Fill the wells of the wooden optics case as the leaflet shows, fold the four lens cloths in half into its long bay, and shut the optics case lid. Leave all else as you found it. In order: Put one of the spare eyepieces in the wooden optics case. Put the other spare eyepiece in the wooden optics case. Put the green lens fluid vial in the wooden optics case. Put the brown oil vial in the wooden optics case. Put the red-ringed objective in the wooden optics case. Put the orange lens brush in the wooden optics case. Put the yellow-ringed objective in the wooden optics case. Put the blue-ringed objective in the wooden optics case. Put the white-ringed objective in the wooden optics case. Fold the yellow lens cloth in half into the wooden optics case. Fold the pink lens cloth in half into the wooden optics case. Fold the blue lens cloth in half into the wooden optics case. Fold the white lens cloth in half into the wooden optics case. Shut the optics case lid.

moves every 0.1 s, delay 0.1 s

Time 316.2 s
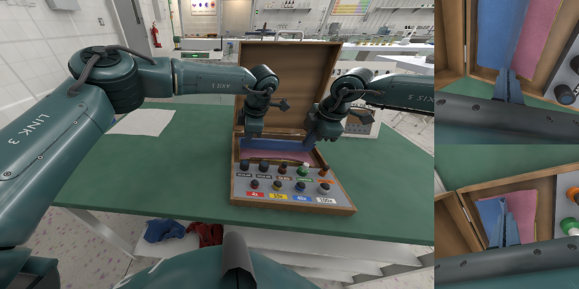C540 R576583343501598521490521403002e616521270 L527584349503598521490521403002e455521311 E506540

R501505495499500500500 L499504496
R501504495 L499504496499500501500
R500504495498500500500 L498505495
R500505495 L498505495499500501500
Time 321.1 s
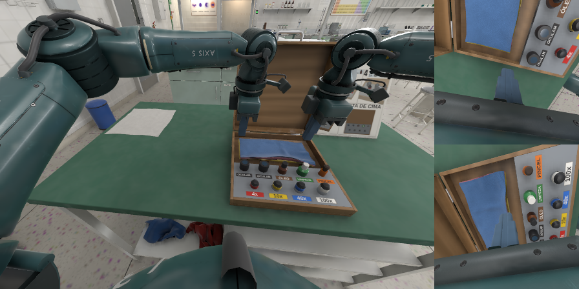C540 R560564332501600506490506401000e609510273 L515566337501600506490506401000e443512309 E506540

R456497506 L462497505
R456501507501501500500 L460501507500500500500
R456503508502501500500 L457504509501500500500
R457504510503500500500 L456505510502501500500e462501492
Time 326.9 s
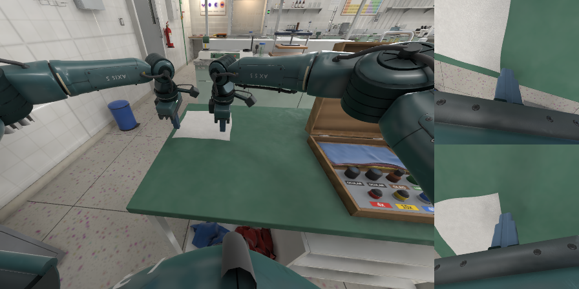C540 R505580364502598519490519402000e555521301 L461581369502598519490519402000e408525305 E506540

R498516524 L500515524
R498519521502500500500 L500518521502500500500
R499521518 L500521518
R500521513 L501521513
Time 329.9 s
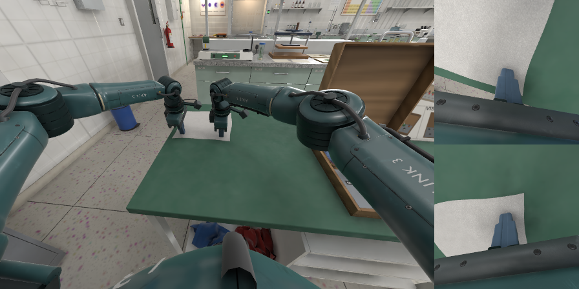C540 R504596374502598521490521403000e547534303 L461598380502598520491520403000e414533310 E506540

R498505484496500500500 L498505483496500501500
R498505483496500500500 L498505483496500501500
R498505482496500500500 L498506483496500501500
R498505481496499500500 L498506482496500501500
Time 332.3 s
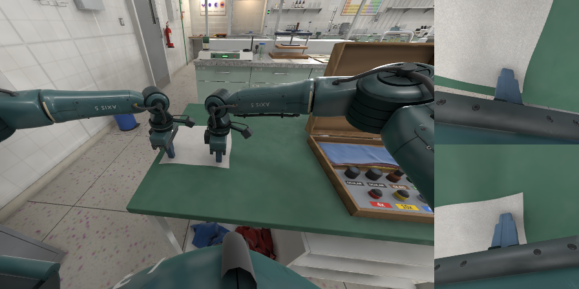C540 R501596337500600502491502400000e564524301 L458598343501600502491502400000e396531299 E506540

R500502491498500500500 L499503491
L499503494
R500502497
hold
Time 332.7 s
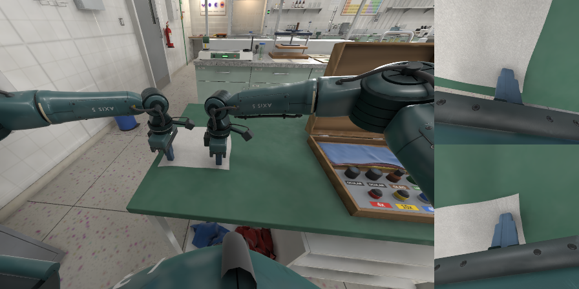C540 R501596335500600500490500400000e565524301 L457598341500600501491501400000e395531299 E506540

hold
R500495500 L499496499498501500500
R500489501499500500500 L500489500497501500500
R500490502 L500489502
R500496501
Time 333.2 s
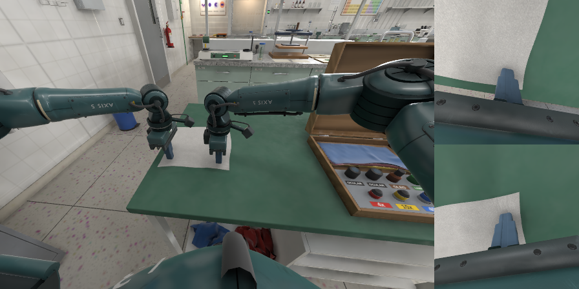C540 R501593335500600499490499400000e565523301 L457594341500600499490499401000e396530299 E506540

hold
hold
R501495504500500500540 L500496504500500501540
R502491509 L500491508
R503486515500499500500 L500485514501499500500
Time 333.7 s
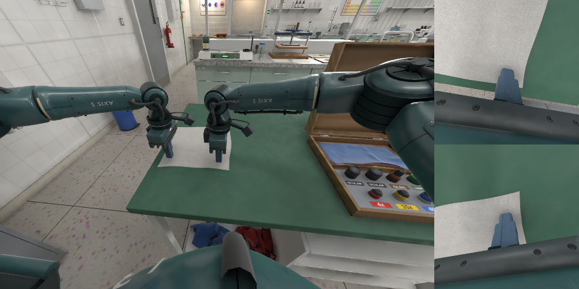C540 R501592337500600499490499400003e565522301 L457593342500600499490499401004e397529299 E506540

R504484519 L500483518
R505485522 L500485522501499500500
R506489525501499500500 L500489524
R506494527 L500494525501499500500
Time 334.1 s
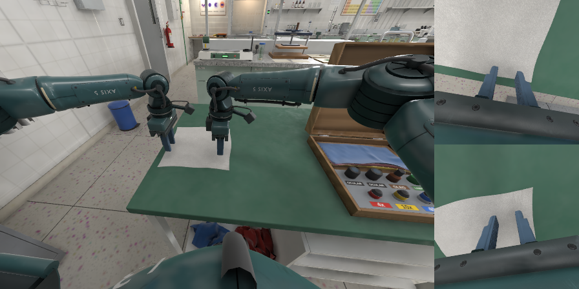C540 R503586345500600499491499400039e562522301 L457587350500600500491500400040e401527302 E506540

R506499527500499500500 L500498525500498500500
R505502525500499500500 L500501524
R504503522 L500503520
R503503515 L500503514
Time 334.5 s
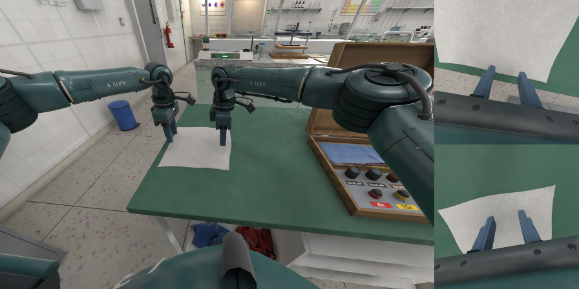C540 R505585355500600499493499400040e557526302 L457586360500600499493499400040e407528305 E506540

R502502510 L499502509
R501502505 L500501505
hold
hold
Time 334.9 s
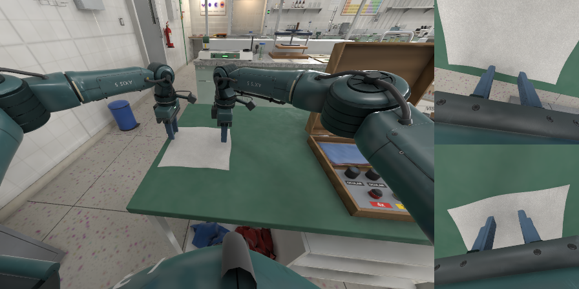C540 R506586359500600500493500400040e555527302 L457587363500600500493500400040e408529306 E506540

hold
R500503500 L499504499
R500508500 L499508499
R499512500 L499512499
R499514499 L499514499
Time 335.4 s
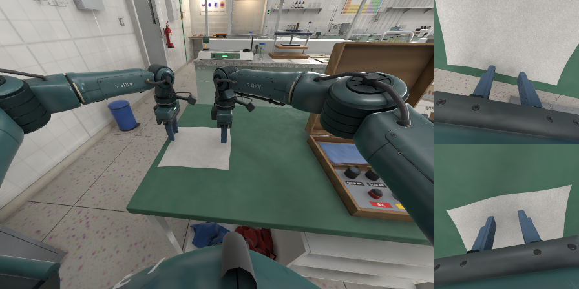C540 R506588359500600500493500400040e555529303 L457589363500600500493500400040e408530306 E506540

R499514499500499499500 L499514498
R500514499 L499514498
R499511500 L500511499
R499508500 L500508500501500500500
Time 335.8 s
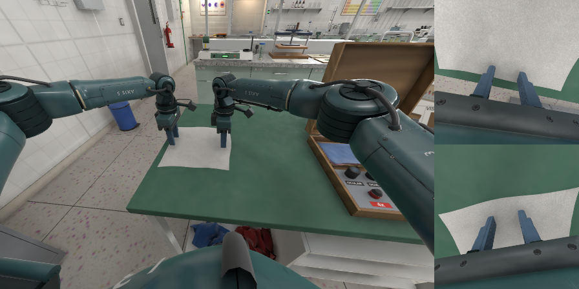C540 R506594359501600500494500400040e554531303 L456595362500600500493500400040e407532306 E506540

R499504500
hold
L500500500
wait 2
R500501500 L500501500
R500503500 L500503500
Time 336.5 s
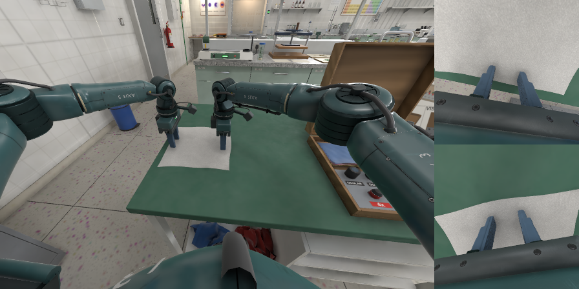C540 R505595359501600500494500400040e554532303 L456596362500600501493501400040e407533306 E506540

R500504500 L500504500
R500503500 L500504500
R500503500 L500503500
L500503500
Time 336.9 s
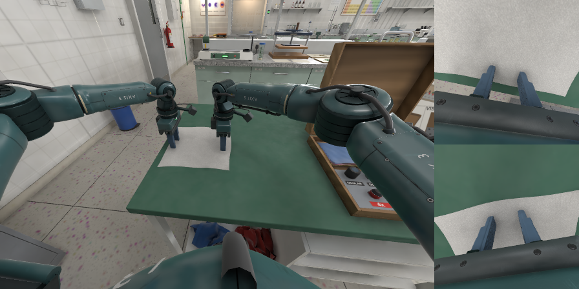C540 R505596359501600500494500400040e554532303 L456598362500600501493501400040e407533306 E506540

L500504500
R500504500
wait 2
R500504500500500500490 L500505500500500500460
R500503500500500500490
R500503500500500500490
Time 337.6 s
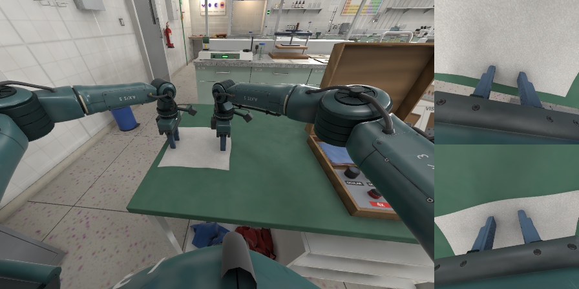C540 R505596359500600500494500400034e554533304 L456598362500600500493500400032e407533307 E506540

R501504501500500500490 L499504502
R501504501500500500490
R500504501500500500490
R500504501500500500490
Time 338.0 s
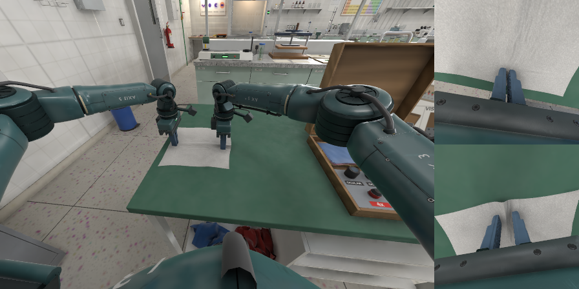C540 R505596359500600500494500400016e555532304 L456598362500600501493501400000e407533307 E506540

R500503501500500500494
R501504501500500500494
hold
hold
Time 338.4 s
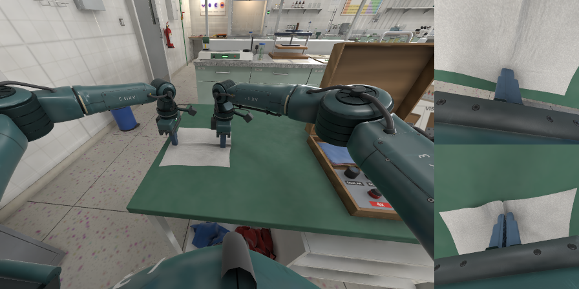C540 R505596359500600500494500400002e555532304 L456598362500600501493501400000e407533307 E506540

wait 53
L500498502500499500500
L500493502499499500500
R501504501 L500492501
hold
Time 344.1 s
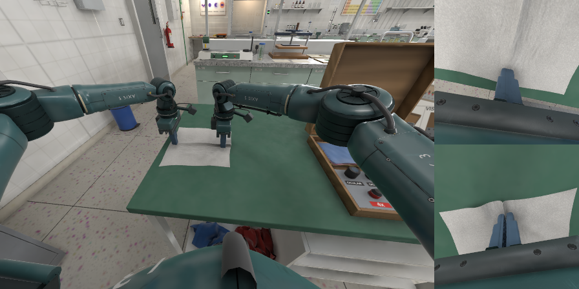C540 R505596359500600500494500400002e555532303 L456596362500600500494500400000e407532306 E506540

hold
hold
L500501501500500500540
L500501501500500500540
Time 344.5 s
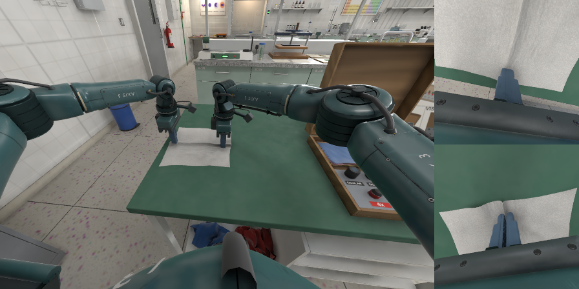C540 R505596359500600500494500400002e555532303 L456596362500600500494500400000e407532306 E506540

L500501500500500500540
L500500500500500500537
hold
hold
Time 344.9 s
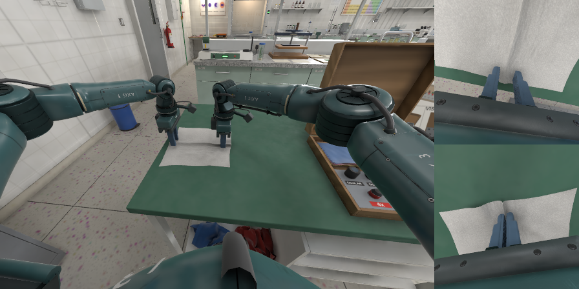C540 R505596359500600500494500400002e555532303 L456596362500600500494500400029e407532306 E506540

hold
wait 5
L501501501
hold
hold
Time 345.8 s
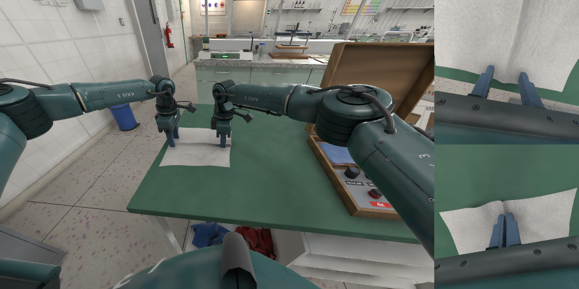C540 R505596359500600500494500400002e555532303 L457596363500600500494500400044e407532306 E506540

hold
L500504500
L500507499500501500500
hold
hold
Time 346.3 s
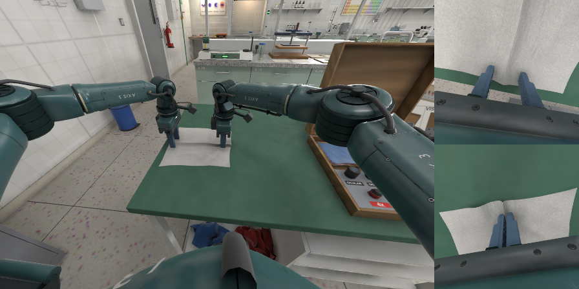C540 R505596359500600500494500400002e555532303 L457597362500600500493500400044e407533306 E506540

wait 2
L500502501
L500504501
L500505501
L500505500
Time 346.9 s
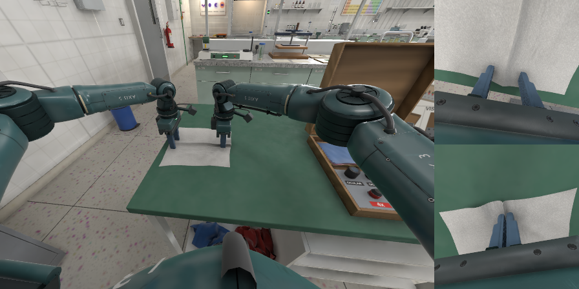C540 R505596359500600500494500400002e555532304 L456598362500600500493500400044e407534307 E506540

L500506500
hold
hold
L500505500
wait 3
L500505500500500500490
L500505500500500500490
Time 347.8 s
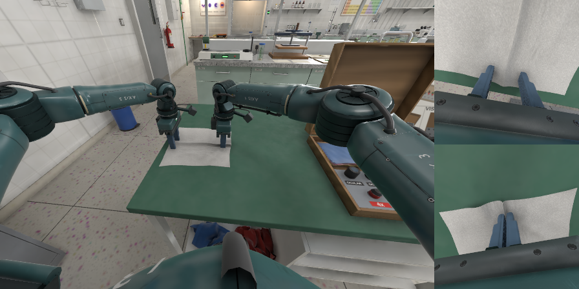C540 R505596359500600500494500400002e555532304 L456598362500600500493500400041e407534307 E506540

L500505501500500500490
L500505501500500500490
L500505501500500500490
L500505501500500500490
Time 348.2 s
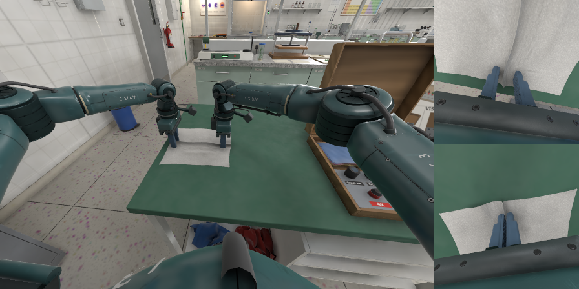C540 R505596359500600500494500400002e555532304 L457598362500600500493500400023e407534307 E506540

L499505501500500500490
L499505500500500501492
L499505500500500501493
L500505501500500500495
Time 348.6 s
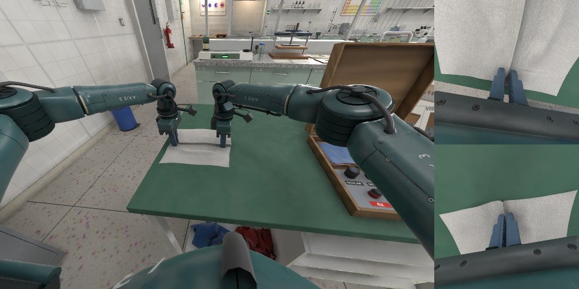C540 R505596359500600500494500400002e555532304 L457598362500600500493500400007e407534307 E506540

hold
L500505499499500500500
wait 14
L500506499
hold
L500505499
hold
hold
hold
hold
hold
hold
hold
hold
hold
hold
hold
hold
hold
L500506499
hold
L500505499
hold
hold
hold
hold
hold
hold
hold
hold
hold
hold
hold
hold
L500506499
hold
L500505499
hold
hold
hold
hold
hold
R501503501 L500504499
hold
R501502501 L500503499
hold
R501501501500500500495 L500502499
hold
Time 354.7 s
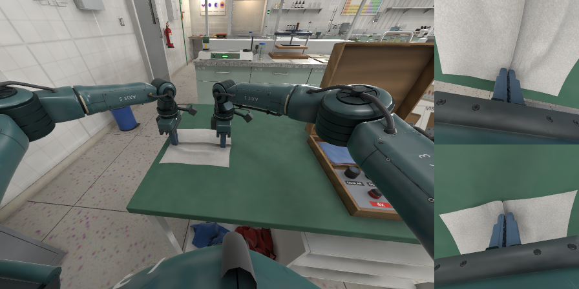C540 R505596359500600500494500400002e555532303 L457598363500600500493500400002e407534307 E506540

hold
hold
hold
R500495501 L500496499
R500489501 L500489499499499500500
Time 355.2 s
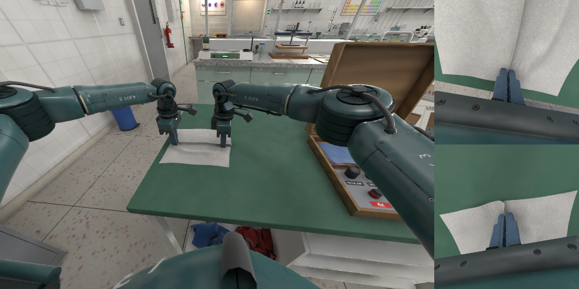C540 R505596359500600500494500400002e555532303 L457597362500600500493500400002e407533306 E506540

R499480500 L500479500
R500475499 L500474500
R500471499501500499500 L500471500
R500471499502501499500 L500470499501500500500
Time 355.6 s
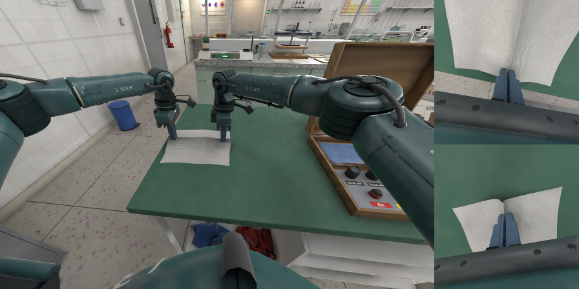C540 R505586359500600500494500400002e555527302 L457587362500600500494500400002e407529306 E506540

R499471498502501500500 L500471498502500500500
R500471498503500500500 L500471498503500500500
R500471497503500500500 L499472498504500500500
R500471496504501499500 L499471497504500500500
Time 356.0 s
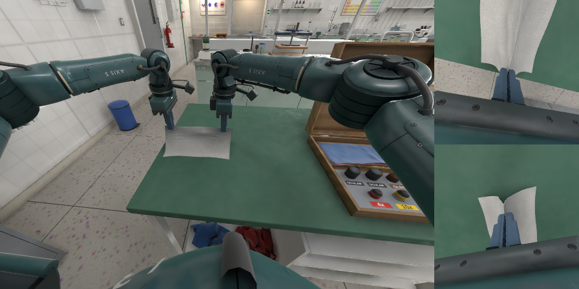C540 R505574358501600505493505400002e556520301 L457575362500600504494504400002e406524304 E506540

R500472493504501499500 L500472494504501500500
R501473491505501500500 L502473492504501500500
R502475488505501500500 L502475489505501500500
R502477485505501500500 L503477487505501499500
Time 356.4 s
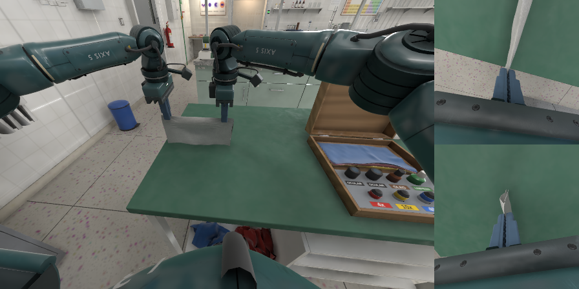C540 R506562354501599512492512401002e560513298 L457564358500599510492510401002e403519301 E506540

R502480485504501500500 L502480488505501499500
R503484486504501500500 L503485489504502500500
R502489490 L502489491503501500500
R501492493502501500500 L501493494502501500500
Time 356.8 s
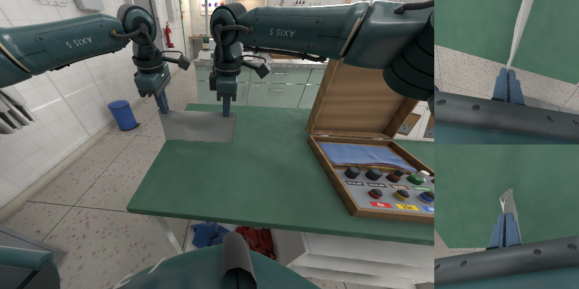C540 R506555348502598517491517402002e566507295 L458557354501599516491516402002e400517298 E506540

L500496497
hold
hold
hold
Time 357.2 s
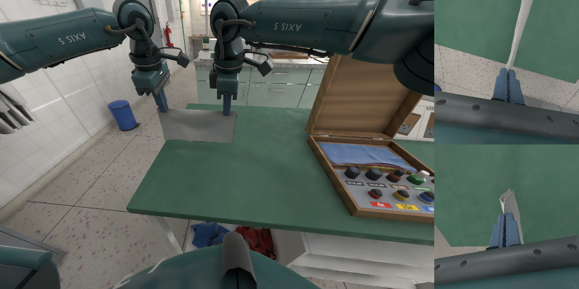C540 R506554348502598518490518402002e566506294 L458555353502598517490517402002e400516297 E506540

hold
hold
hold
hold
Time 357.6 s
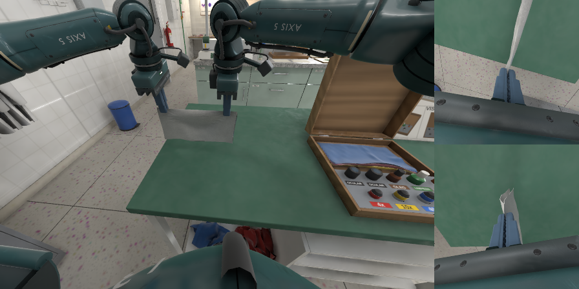C540 R506554348502598518490518402002e566506294 L458556353502599517490517402002e400516297 E506540

hold
hold
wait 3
B500497500
B500493500
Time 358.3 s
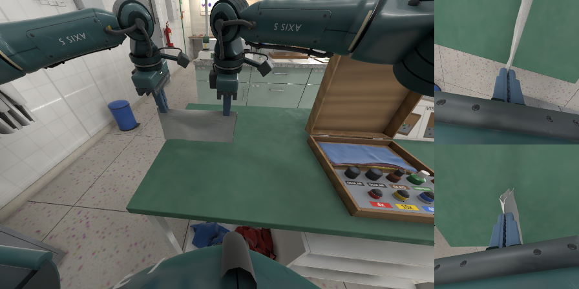C540 R506554348502598518490518402002e566506294 L458556353502599517490517402002e400516297 E506540

L501500500 B500488500
B500484500
B500480501
B500477501
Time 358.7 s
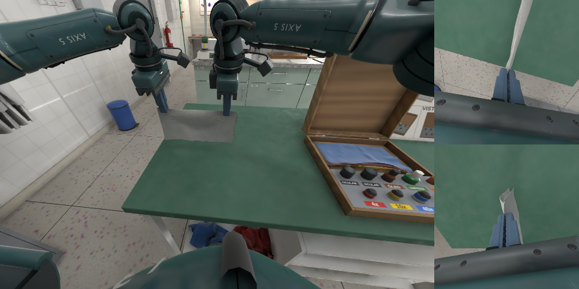C540 R506554348502598518490518402002e567506294 L458556353502599517490517402002e401516297 E506540

B500474501
B500471500
B500468500
B500465501
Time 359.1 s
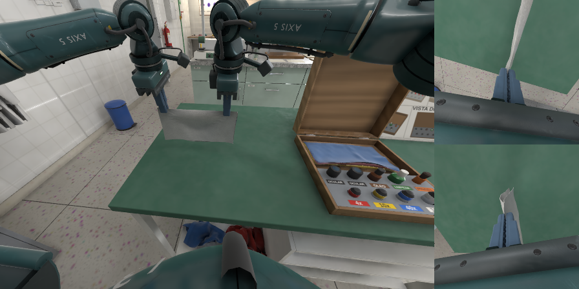C540 R507554348502598518490518402002e568506294 L458556353502599517490517402002e402516297 E506540

B500463501
B500462501
B500461501
B500461501
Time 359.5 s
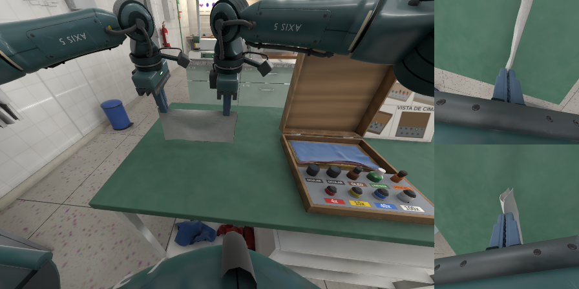C540 R506554348502598518490518402002e568506294 L458556353501599517490517402002e402516297 E506540

B500460501
B500460500
B500461500
B500462501
